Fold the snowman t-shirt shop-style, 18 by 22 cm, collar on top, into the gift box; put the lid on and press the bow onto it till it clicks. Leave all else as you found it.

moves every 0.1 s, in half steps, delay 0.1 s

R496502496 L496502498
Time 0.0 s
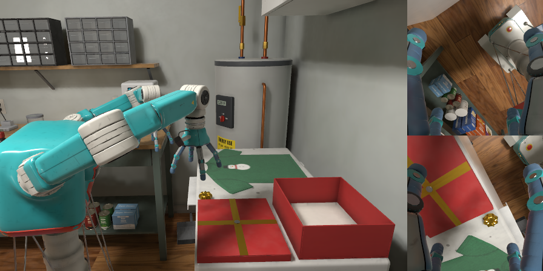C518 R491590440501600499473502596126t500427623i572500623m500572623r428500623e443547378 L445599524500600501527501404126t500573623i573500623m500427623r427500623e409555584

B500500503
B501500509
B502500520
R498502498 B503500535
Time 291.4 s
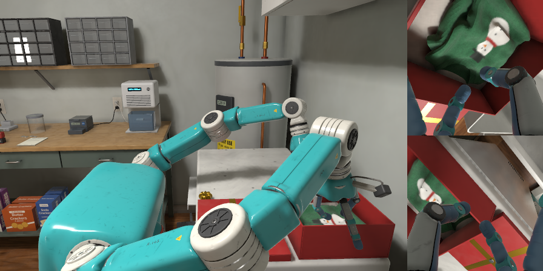C518 R572596385524595521403524502020t500483623i596500608m500517623r407500611e505575335 L581600449518592466598480498020t500517623i596500608m500483623r404500608e509571496

L499494548506496499500
L499494548506496499500
L499496546506498497500
L498496538506498497500
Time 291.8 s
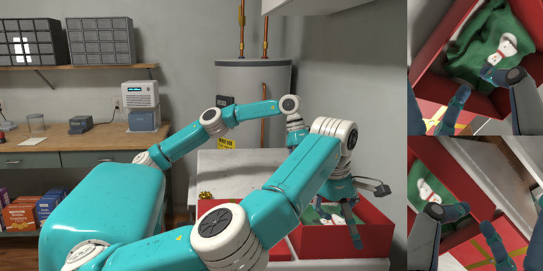C518 R572596385524595521403524502020t500483623i596500608m500517623r407500611e505575335 L581600459520594471598479500020t500517623i596500608m500483623r404500608e507570503

L499496530
L498496518502498500500
hold
L498496502
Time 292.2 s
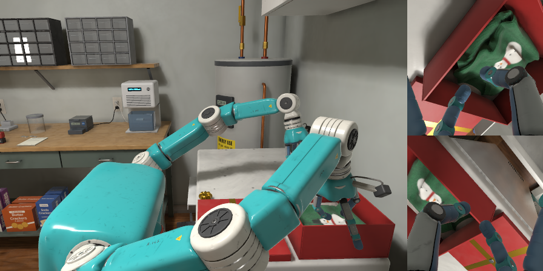C518 R572596385524595521403524502020t500483623i596500608m500517623r407500611e505575335 L582600464521594473598479501020t500517623i596500608m500483623r404500608e506569506

hold
hold
L503496488498502498500
L507494473495502494500
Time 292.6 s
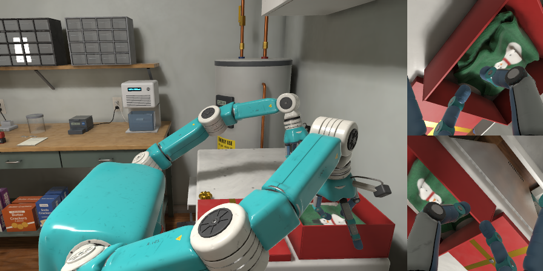C518 R572596385524595521403524502020t500483623i596500608m500517623r407500611e505575335 L582599463521594472598478500020t500517623i596500608m500483623r404500608e507570505

L510492461493502493500
L511492457493504493500
L513494454491504491500
L513496456491504491500
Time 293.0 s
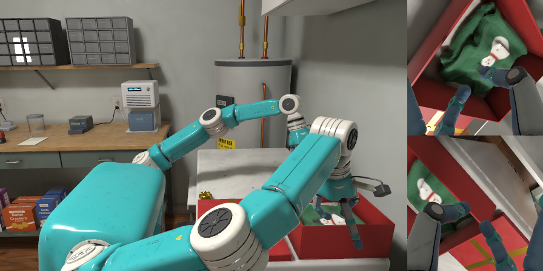C518 R572596385524595521403524502020t500483623i596500608m500517623r407500611e505575335 L585599454525591467596473499020t500517623i596500608m500483623r404500608e508571500

L514496458491504491500
L514498458491504491500
L513508456493504491500
L516520458495504490500
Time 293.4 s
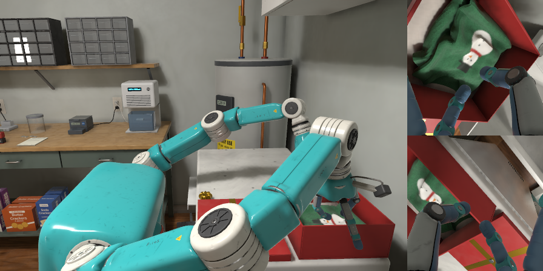C518 R572596385524595521403524502020t500483623i596500608m500517623r407500611e505575335 L588599444530587460594466498020t500517623i596500608m500483623r404500608e510573496

L514530462495504490500e505510491
Re496494500 L510536467495504490500
L506536479495504494500
L503538490496502498500
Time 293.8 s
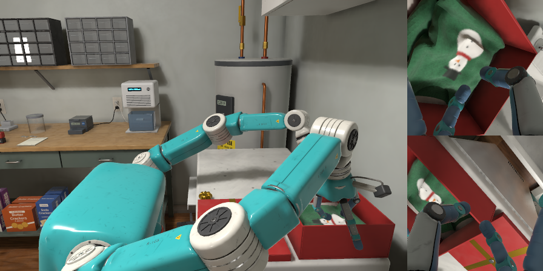C518 R572596385524595521403525502020t500483623i596500608m500517623r407500611e505574335 L591607437534583456592461496020t500517623i596500608m500483623r404500608e511576495

L501544494496502500500
L502548496498502502500
L500546498498502504500
L500546498498500504500
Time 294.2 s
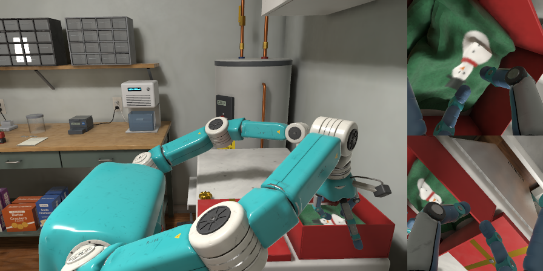C518 R572596385524595521403524502020t500483623i596500608m500517623r407500611e505574335 L592618436532583454593462496020t500517623i596500608m500483623r404500608e513580498

L500544498498500504500
L498538498
L498528498
L498518500
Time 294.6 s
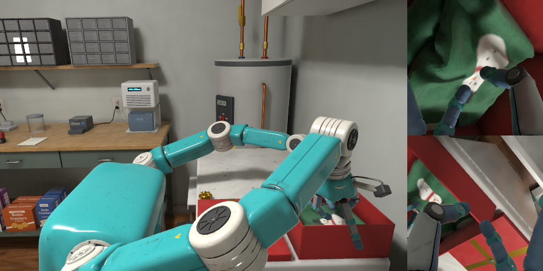C518 R572596385524595521403524502020t500483623i596500608m500517623r407500611e505574335 L592627436530583454593464496020t500517623i596500608m500483623r404500608e514584499

L498508496
L499500492
L498498486
L496496482
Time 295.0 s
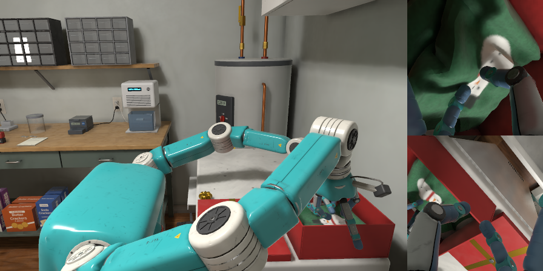C518 R572596385524595521403524502020t500483623i596500608m500517623r407500611e505574335 L592628434530583454593464496020t500517623i597500608m500483623r404500608e515585498

L496496480
L496496480
L498496482
L498496482
